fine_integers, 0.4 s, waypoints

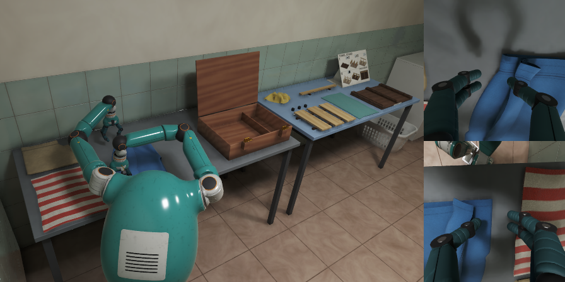R 239 218 63, -6 11 -99, -57 81 13, 45, tips 0 -32 145, 12 30 146, -12 30 146. L 634 360 64, 0 1 -100, 58 -81 -1, 45, tips 0 31 145, 12 -31 147, -12 -31 146. Base. Camera -950 -203 1153, 83 -1 -55, 4 -100 8
23919,21764,6329,9315,-29643,-1952,4478,0,-3157,14499,1152,3038,14644,-1151,3023,14613,63360,36016,6377,-29812,-9577,-32,4461,0,3121,14530,1152,-3050,14665,-1151,-3052,14631,0,0,0

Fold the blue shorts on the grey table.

24606,21367,6272,9190,-29681,-1943,3288,0,-2358,14499,1152,2338,14644,-1151,2323,14613,63138,35210,6312,-29851,-9442,-11,3543,0,2621,14530,1152,-2650,14665,-1152,-2652,14631,2,3,0
